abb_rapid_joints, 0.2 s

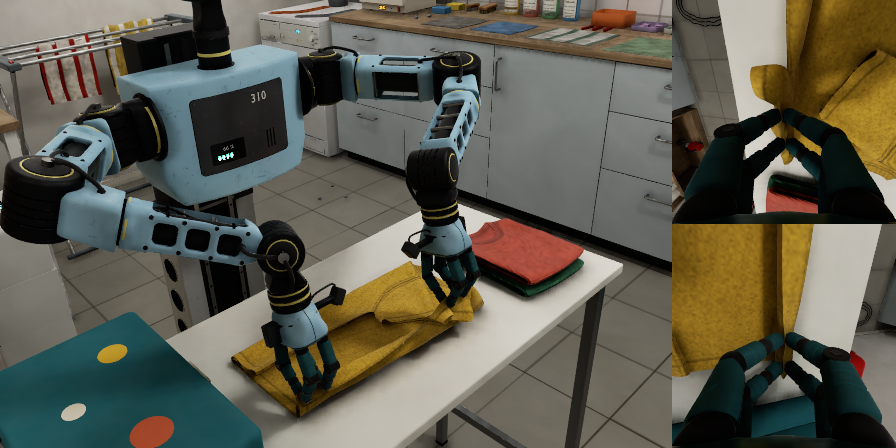R joints 99 43 -116 106 79 -64 66, 500 -168 49, 21 0 -98, 98 0 21, 0, tips 19 -7 131, 19 8 132, -19 7 132, -19 -8 132. L joints 92 37 -102 99 -102 73 -114, 520 126 77, 21 0 -98, -98 -1 -21, 0, tips 19 5 131, 19 -9 131, -19 -5 131, -19 10 131. Torso joints 663. Base. Camera 1086 -567 688, -69 55 -47, 65 76 -6
T_ROB_R: MoveAbsJ [98.9,42.7,-115.9,105.7,79.0,-63.6,66.0], vmax, fine, tool0;
T_ROB_R: g_MoveTo 0.0;
T_ROB_R: Set_thumb [18.5,-6.8,131.1];
T_ROB_R: Set_index [18.6,8.1,132.1];
T_ROB_R: Set_middle [-18.6,7.3,132.3];
T_ROB_R: Set_ring [-18.6,-8.3,131.6];
T_ROB_L: MoveAbsJ [92.0,36.7,-102.4,99.4,-102.0,73.3,-114.3], vmax, fine, tool0;
T_ROB_L: g_MoveTo 0.0;
T_ROB_L: Set_thumb [19.1,5.1,131.1];
T_ROB_L: Set_index [18.6,-9.2,131.0];
T_ROB_L: Set_middle [-18.6,-5.0,130.9];
T_ROB_L: Set_ring [-18.6,9.5,130.6];
Set_torso [662.9];
Set_base [0.0,0.0,0.0];

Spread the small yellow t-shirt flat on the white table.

T_ROB_R: MoveAbsJ [100.8,44.4,-118.1,111.1,74.0,-62.5,71.4], vmax, fine, tool0;
T_ROB_R: g_MoveTo 0.5;
T_ROB_R: Set_thumb [18.5,25.2,107.6];
T_ROB_R: Set_index [18.6,-37.8,90.2];
T_ROB_R: Set_middle [-18.6,-37.9,89.7];
T_ROB_R: Set_ring [-18.6,35.6,91.7];
T_ROB_L: MoveAbsJ [92.9,40.1,-103.3,107.7,-106.7,72.8,-108.3], vmax, fine, tool0;
T_ROB_L: Set_thumb [18.7,-26.5,107.4];
T_ROB_L: Set_index [18.6,35.6,92.4];
T_ROB_L: Set_middle [-18.6,36.7,92.1];
T_ROB_L: Set_ring [-18.6,-33.6,93.8];
Set_torso [661.9];
Set_base [0.1,0.0,0.0];
